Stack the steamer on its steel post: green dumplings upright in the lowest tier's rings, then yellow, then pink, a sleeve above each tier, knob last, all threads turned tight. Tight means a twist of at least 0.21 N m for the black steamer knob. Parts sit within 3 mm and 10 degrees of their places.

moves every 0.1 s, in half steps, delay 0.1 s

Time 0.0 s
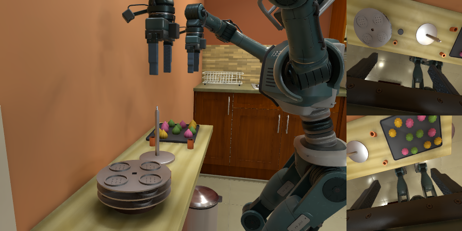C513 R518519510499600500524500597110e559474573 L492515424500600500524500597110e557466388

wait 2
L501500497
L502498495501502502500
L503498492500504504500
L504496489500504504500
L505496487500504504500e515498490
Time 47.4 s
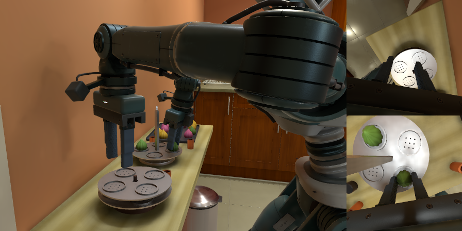C513 R500576454481598509545500589038e527502520 L476554366500600500434500575046e527504312

R499500498
hold
R500500500
hold
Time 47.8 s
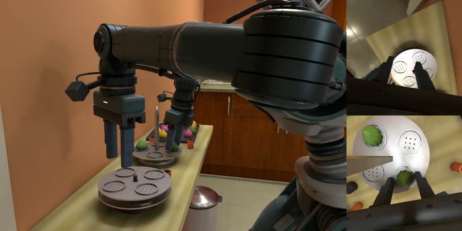C513 R500576454481598509545500589046e527502520 L476554366500600500434500575046e527504312

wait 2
R500486500
R503470501
R513452509500504500500
R525444523500508500500
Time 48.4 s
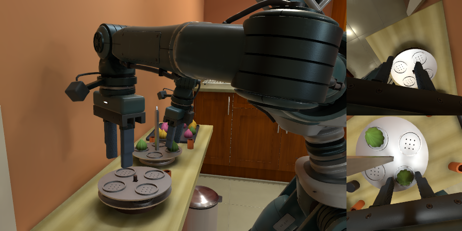C513 R500573454481598509545500589046e527501520 L476554366500600500434500575046e527504312

R536468547500518500500
R544500567500528500500
R537510575500534500500
R525508573500538500500
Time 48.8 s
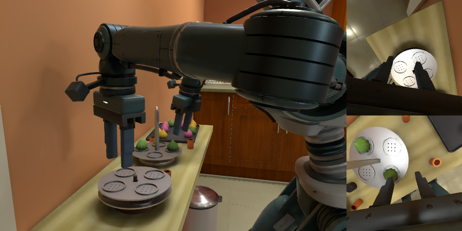C513 R509567466483598512559501581046e536497533 L476554366500600500434500575046e527505312

R518506569500538500500
R516504568502536499500
R512502570502536499500e542500544
R512502570500536500500e544500541
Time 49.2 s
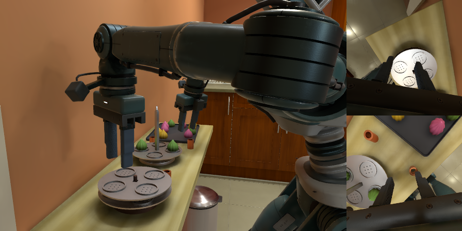C513 R512568481487598516579501561046e545498543 L476554366500600500434500575046e527504312

R512502570500536500500e549500541
R512502570500536500500
R512500570500538500500
R511502573502538499500
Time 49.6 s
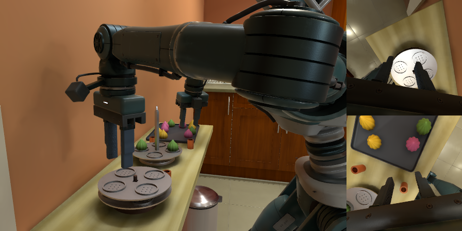C513 R515568495491598518592501540046e553498550 L476554366500600500434500575046e527504312

R511504573502536499500
R512504574500534500500
R513510581500530500500
R510518580500522500500e556514524
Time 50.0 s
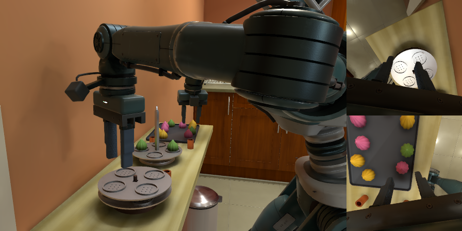C513 R517569514497598520600501509046e569502559 L476554366500600500434500575046e527504312

R507522555500514500500e536510514
R503520530e519506506
R503514510502500499500
hold
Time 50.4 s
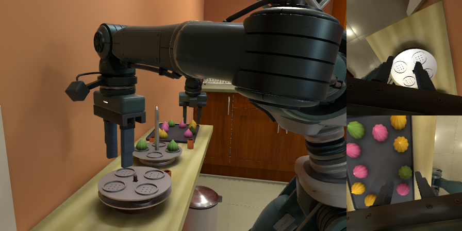C513 R519573524499598520600501500046e575503561 L476554366500600500434500575046e527504312

hold
R500500500
R500502500
R501510502
R501522502
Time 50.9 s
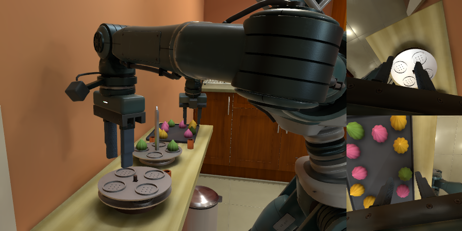C513 R519574524499598521600501501046e574504561 L476554366500600500434500575046e527504312

R501534502
R500542500
R500532500
R500516500
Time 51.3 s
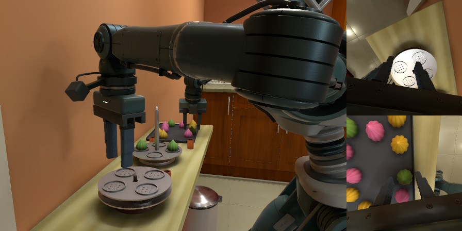C513 R519581524499598521600500501046e573506561 L476554366500600500434500575046e527504312

hold
hold
R500500500500500500488
hold
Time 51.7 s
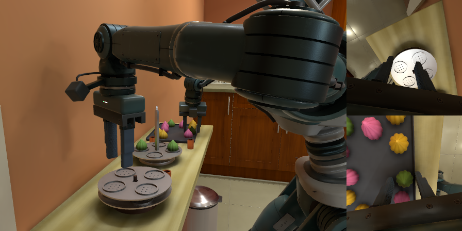C513 R519583524499598521600501501046e573507561 L476554366500600500434500575046e527504312

hold
hold
R500500500500500500495
hold
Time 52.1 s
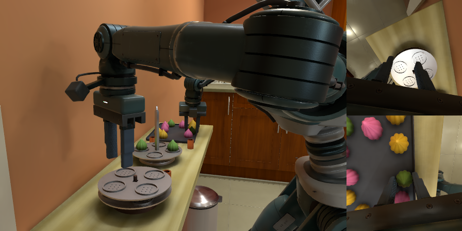C513 R519583524499598521600501501035e573507561 L476554366500600500434500575046e527504312

hold
hold
hold
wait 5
R500486500
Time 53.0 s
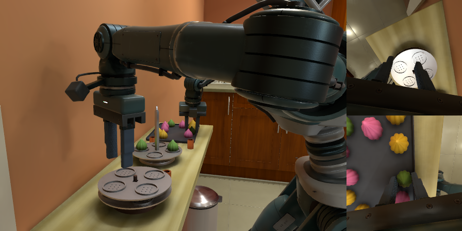C513 R519583524499598521600501501031e573507561 L476554366500600500434500575046e527504312

R501468497
R500442491
R497422484
R493418459
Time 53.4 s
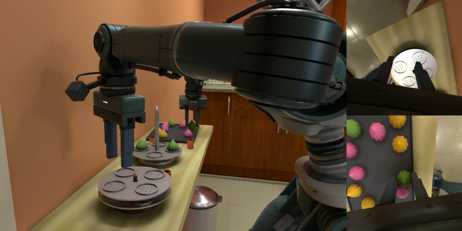C513 R519571523499598521600501501031e574503561 L476554366500600500434500575046e527504312

R489428432
R485450411e431460465
R484474399e415466450
R482490391e408474440
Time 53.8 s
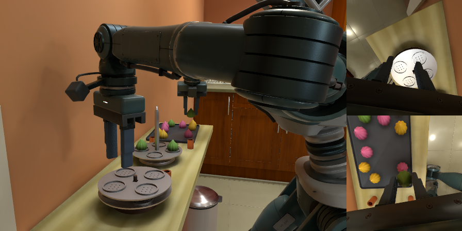C513 R516559504499598521600501501031e560495553 L476554366500600500434500575046e527504312

R482498391e412482434
R482500391e417486427
R482500391
R479500394
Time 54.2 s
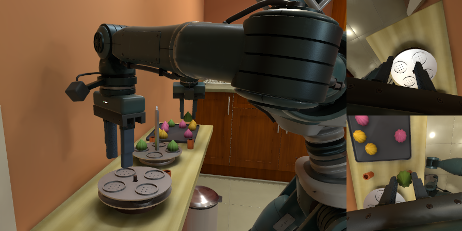C513 R513559483500598521600500500031e545492541 L476554366500600500434500575046e527504312

R476500396
R471500396
R465500397
R451500406
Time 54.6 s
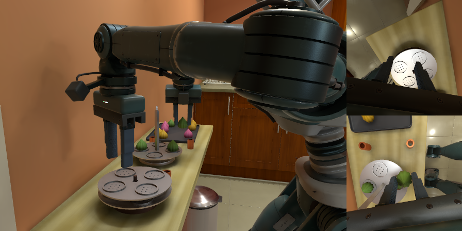C513 R506559456500598522600500500031e527493516 L476554366500600500434500575046e527504312

R438500419
R425504443
R420508468498498501500
R439512485
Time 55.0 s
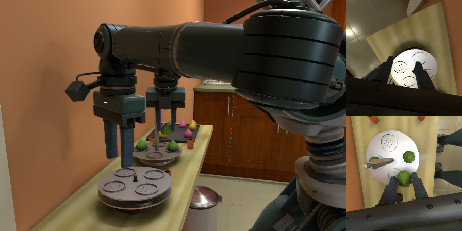C513 R490560443500598521600500500031e522496499 L476554366500600500434500575046e527504312

R464516495
R485512501
hold
R499500503
